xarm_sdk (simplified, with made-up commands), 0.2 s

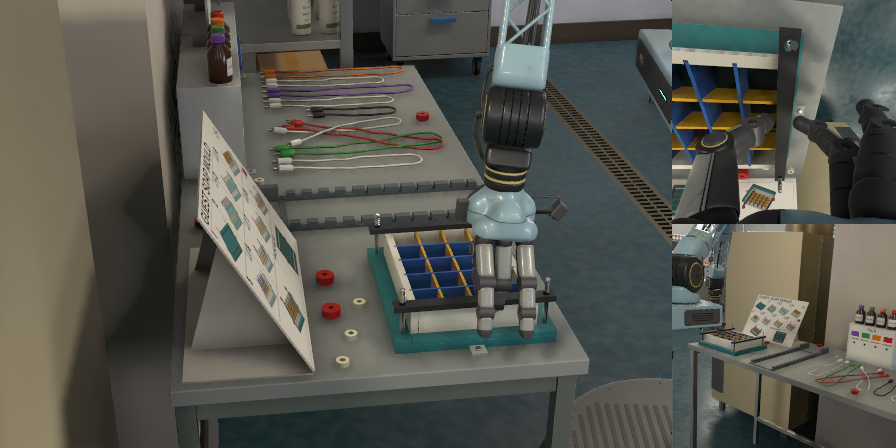R 475 493 960, 9 7 -99, -21 98 5, 25, tips 0 -26 175, 30 101 173, 0 23 178, -30 100 173. Base. Camera 570 1829 1736, 9 -89 -44, -100 -9 -2
arm.set_servo_cartesian([475.0, 493.1, 959.6, 176.9, 5.7, -168.0])
arm.set_gripper_position(140)
arm.move_thumb(0.0, -25.7, 175.3)
arm.move_index(30.3, 101.4, 173.3)
arm.move_middle(0.0, 22.6, 177.7)
arm.move_ring(-30.3, 99.8, 173.4)
base.move(0.0, 0.0, 0.0)

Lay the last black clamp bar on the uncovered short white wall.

arm.set_servo_cartesian([475.6, 492.6, 978.3, 176.9, 5.7, -168.0])
arm.set_gripper_position(196)
arm.move_thumb(0.0, -29.7, 175.3)
arm.move_index(30.3, 117.2, 163.1)
arm.move_middle(0.0, 28.2, 177.7)
arm.move_ring(-30.3, 115.8, 164.2)
base.move(-0.2, 0.0, 0.0)
